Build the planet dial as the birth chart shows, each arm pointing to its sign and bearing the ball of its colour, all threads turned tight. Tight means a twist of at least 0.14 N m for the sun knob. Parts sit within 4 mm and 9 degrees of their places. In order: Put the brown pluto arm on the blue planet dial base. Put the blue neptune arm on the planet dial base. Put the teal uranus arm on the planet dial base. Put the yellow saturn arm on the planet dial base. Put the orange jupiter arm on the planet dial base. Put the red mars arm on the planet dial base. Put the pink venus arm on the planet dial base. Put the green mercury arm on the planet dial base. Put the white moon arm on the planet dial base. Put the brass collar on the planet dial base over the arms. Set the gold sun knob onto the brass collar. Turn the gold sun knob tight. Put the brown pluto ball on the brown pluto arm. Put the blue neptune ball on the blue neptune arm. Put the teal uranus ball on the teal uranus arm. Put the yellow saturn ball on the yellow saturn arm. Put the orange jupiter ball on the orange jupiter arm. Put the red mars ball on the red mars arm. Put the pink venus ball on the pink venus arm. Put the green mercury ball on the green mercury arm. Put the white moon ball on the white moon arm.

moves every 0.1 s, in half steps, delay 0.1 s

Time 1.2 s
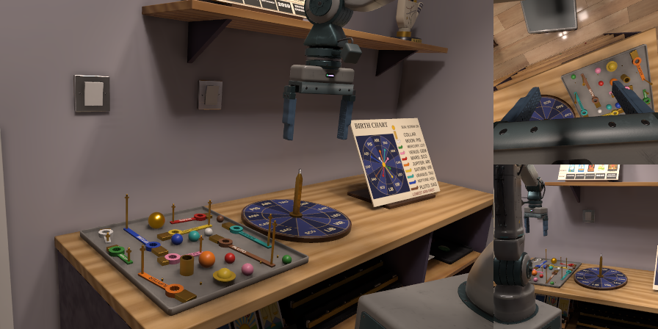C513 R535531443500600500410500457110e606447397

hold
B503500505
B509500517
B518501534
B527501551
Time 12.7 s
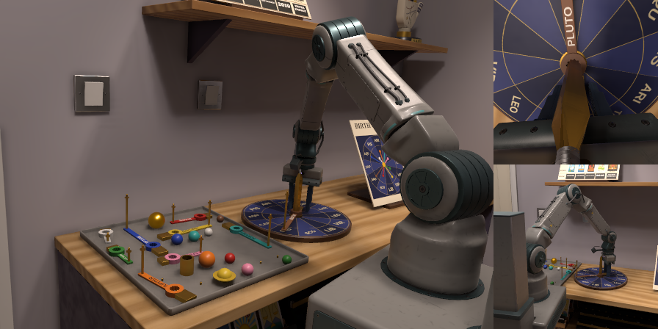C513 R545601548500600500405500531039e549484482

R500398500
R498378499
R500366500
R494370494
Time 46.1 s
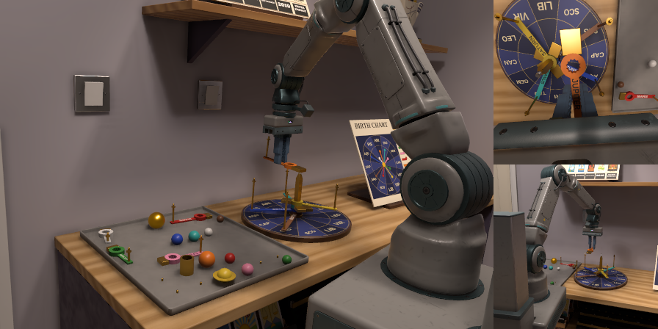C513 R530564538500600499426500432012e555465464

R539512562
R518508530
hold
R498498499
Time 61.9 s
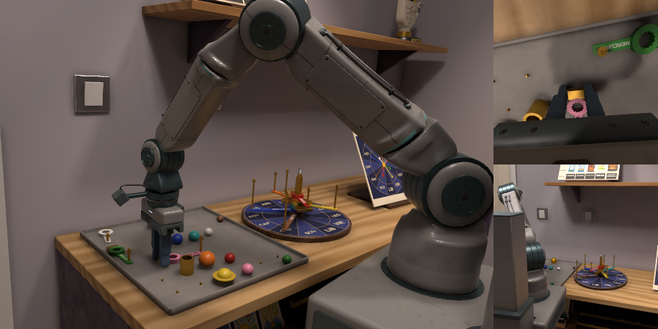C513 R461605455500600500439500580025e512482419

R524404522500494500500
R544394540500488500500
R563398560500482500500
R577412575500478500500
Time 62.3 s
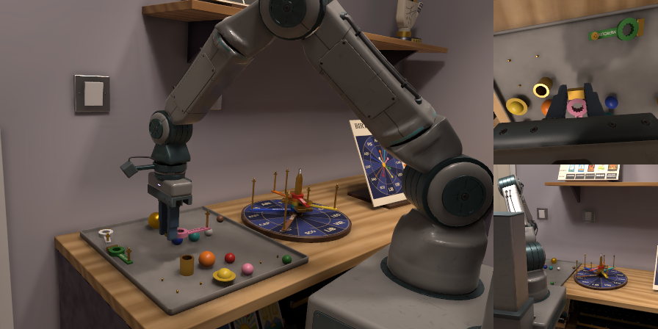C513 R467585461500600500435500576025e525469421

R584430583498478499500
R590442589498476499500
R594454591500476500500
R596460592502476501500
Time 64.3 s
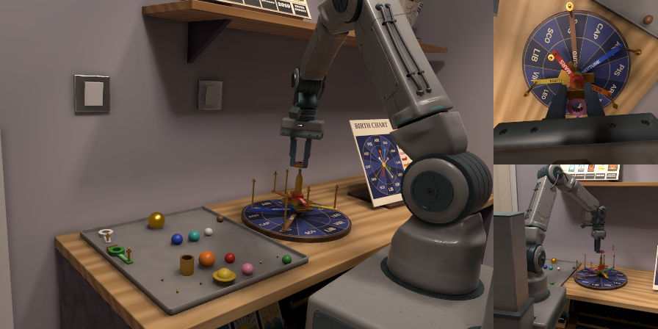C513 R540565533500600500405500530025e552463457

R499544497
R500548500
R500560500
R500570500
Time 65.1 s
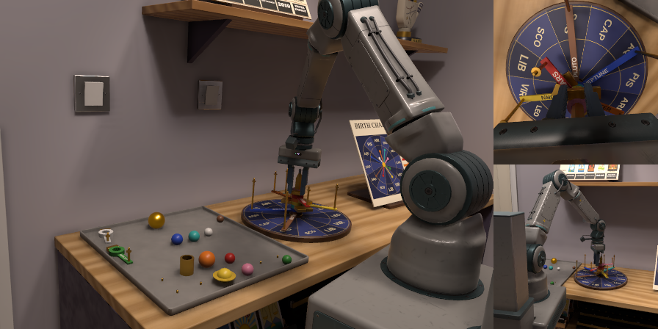C513 R539586532500600500405500532025e548470466

hold
hold
R502502501500500500514
hold
R500502500
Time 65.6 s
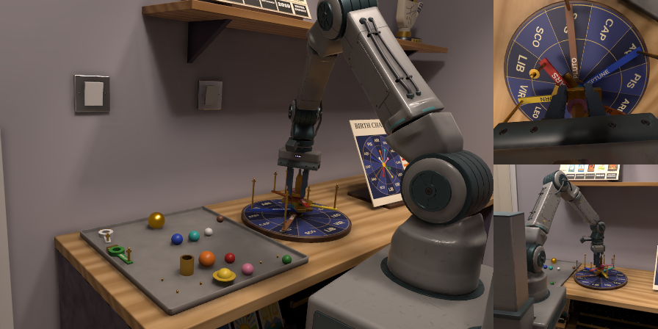C513 R540586532500600500405500532039e548470466

hold
hold
R498498499
hold
hold
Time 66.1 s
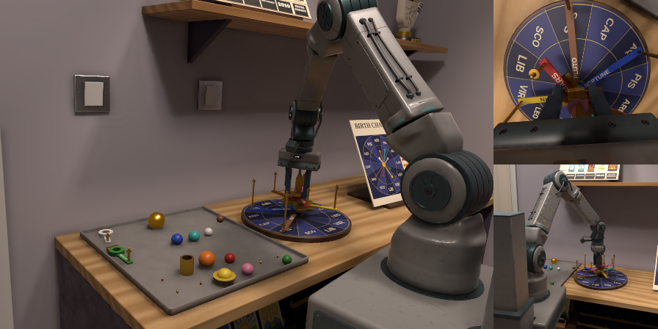C513 R539586532500600500405500532039e548470466

hold
R500472500
R493446496
R459446471500496500500
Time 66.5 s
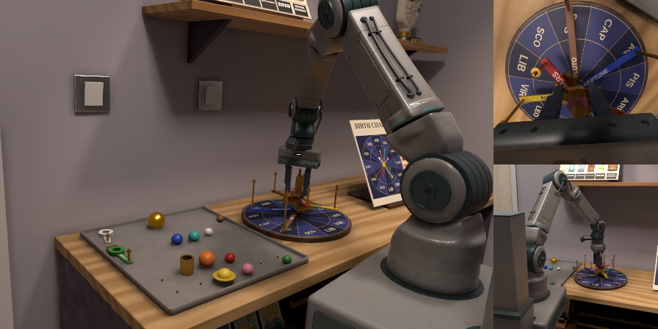C513 R539581532500600500405500532039e549468463

R422468443500490500500
R397484425500478500500
R393492420500470500500
R395496421500464500500
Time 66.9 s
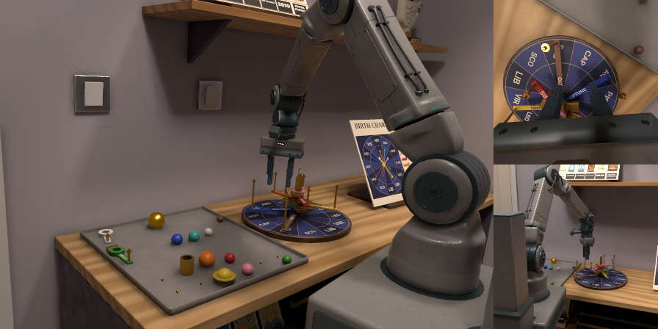C513 R521576518500600500402500518039e545464452

R394500423500462500500
R394502423500460500500
R392504422500460500500
R392506422500460500500
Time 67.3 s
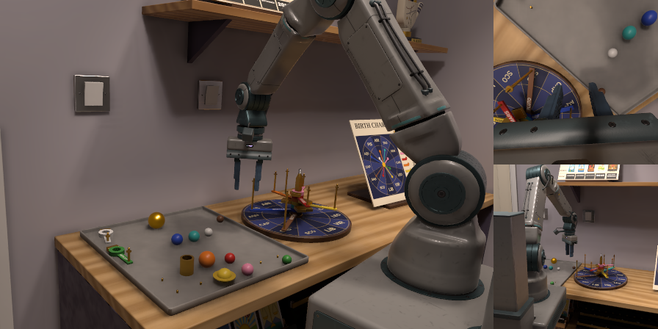C513 R499576502500600500400500490039e540464445

R394508423498462499500
R394510423500462500500
R392512422499460502500
R392514422499460502500
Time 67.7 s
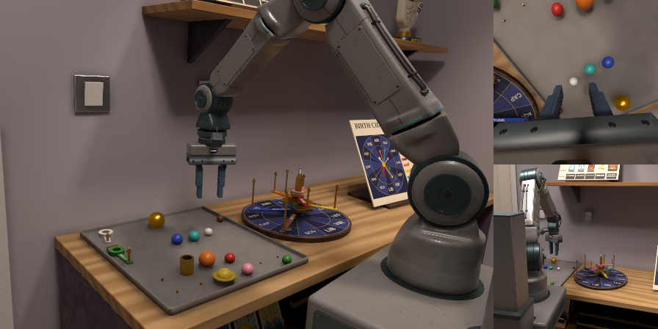C513 R476578486500600500407500463039e532467440

R396516424500460500500
R394522423500462500500
R394528423500464500500
R398538428499470502500e438556475
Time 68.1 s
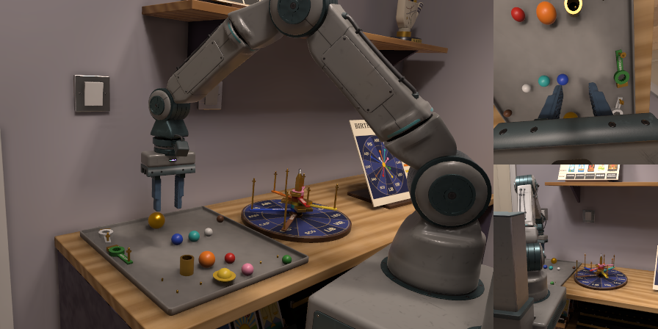C513 R455583470501600500421501439039e520476436

R407546433499480502500e439560473
R432550449500490500500e451554482
R459548471502496501500
R484532491
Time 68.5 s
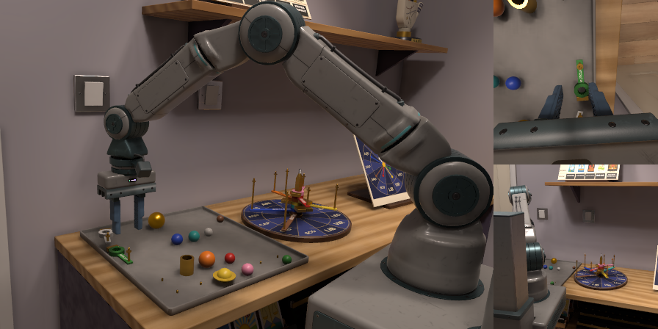C513 R440593459501600500427501432039e510487432

R497512498499500502500
hold
hold
hold
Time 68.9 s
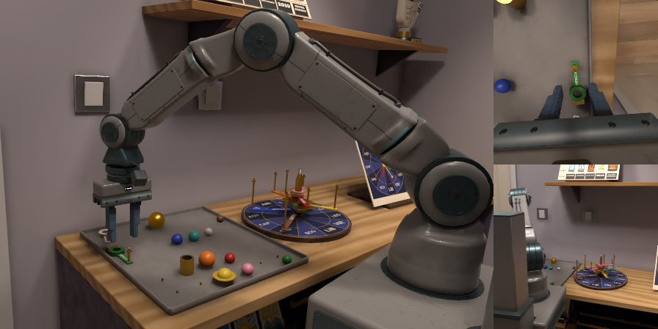C513 R440594458500600500427500432039e509488432

R499526502500500500482
R498550504
R497560501
R498548499
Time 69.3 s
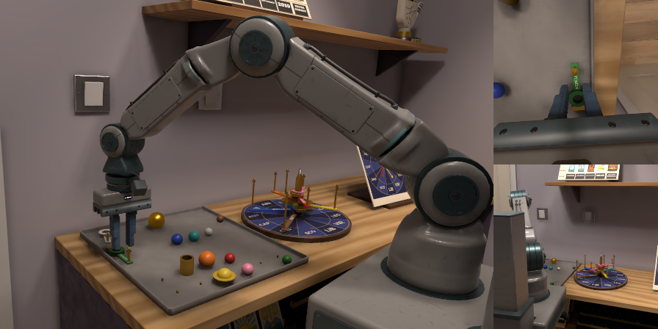C513 R439602459500600500427500432021e507492433

R501526498
hold
R500500500
hold
hold
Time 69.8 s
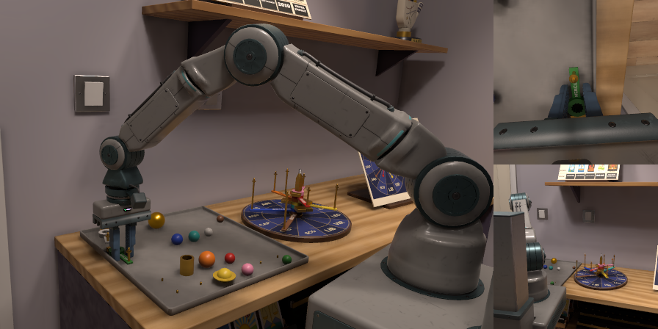C513 R439606458500600500427500432021e505494433

hold
R500498500500498500479
hold
hold
hold
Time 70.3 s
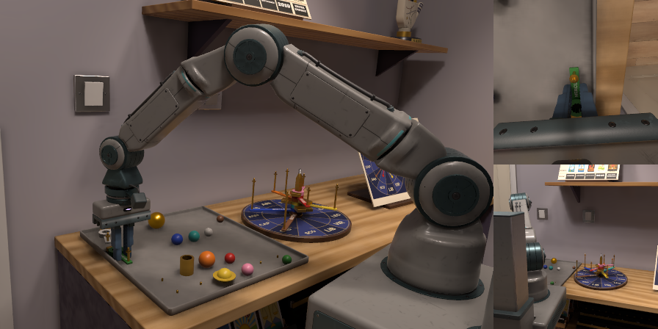C513 R439606458500600500428500431012e505494433

hold
R501500503
hold
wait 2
R504470502
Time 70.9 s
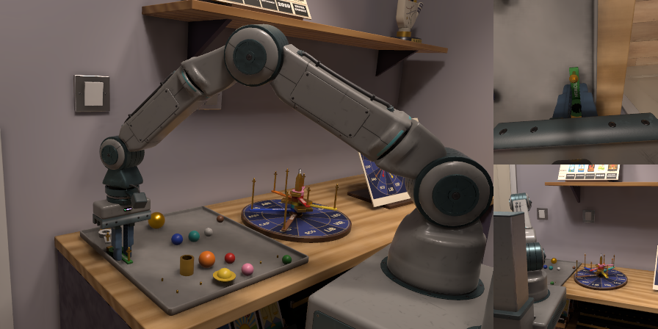C513 R439606459500600500428500431012e506494434

R509440505
R528408520500494500500
R550400537500486500500
R573404554500478500500
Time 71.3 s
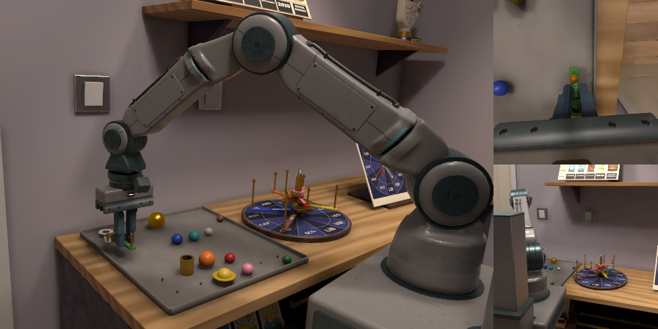C513 R443593461500600500430500429012e513483435

R587418562500472500500
R595434568500470500500
R599444573500468500500
R604454576501468498500
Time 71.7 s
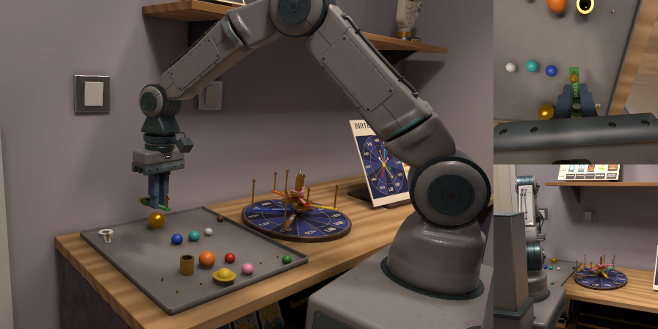C513 R460576475499600500445500416012e529469440

R604462576501466498500
R606468577500466500500
R605472579498468499500
R607476580498468499500
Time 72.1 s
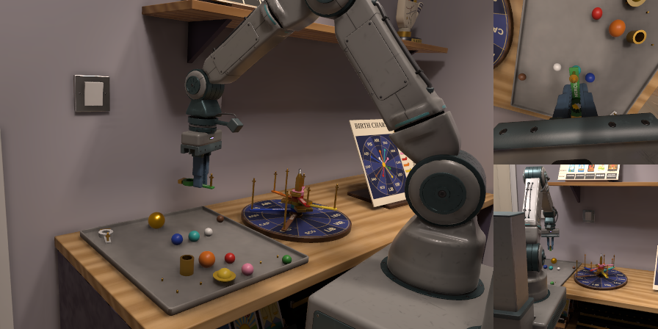C513 R482569491499600500467500406012e544462446

R607480580501468498500
R609482581502466501500
R609484581500466500500
R609488581500468500500
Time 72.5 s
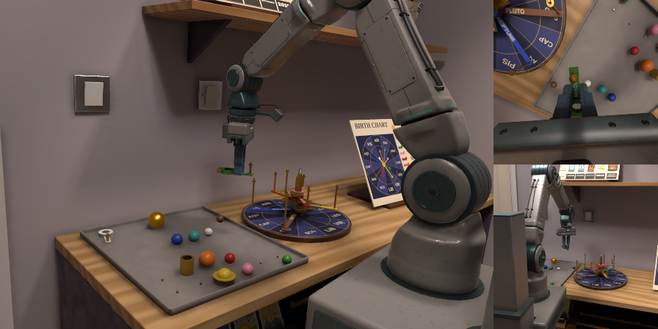C513 R504564507499600500490500401012e555459452

R607492580501468498500
R609494581501468498500
R609496581500470500500
R609500581500478500500
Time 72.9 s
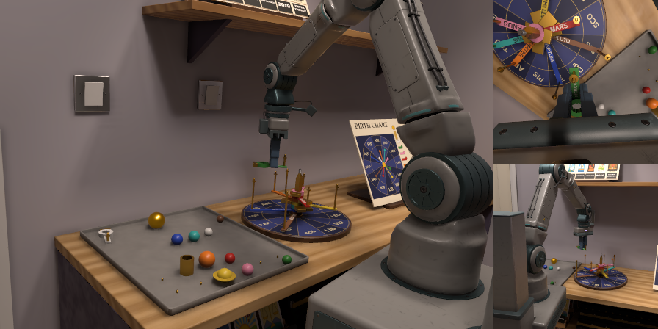C513 R526563524500600500512500401012e564459458

R604504576502486501500
R584510563
R560512545
R530508524500498500500
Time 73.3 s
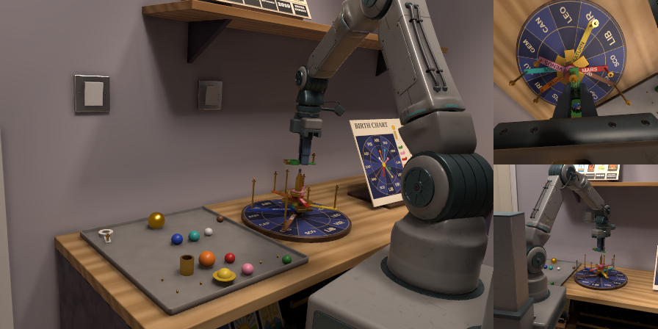C513 R546564539500600500521500402012e569462466

R510502508
hold
hold
R498514499
